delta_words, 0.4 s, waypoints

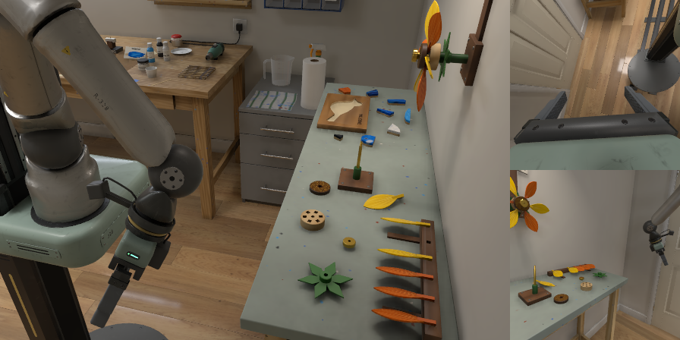R -224 512 464, -49 83 -26, -6 26 96, 110. Camera 658, 0 53 85, 100 1 0

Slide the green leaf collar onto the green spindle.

R right 134 down 46 away 1 tipaway 6 ccw 58 tipleft 7
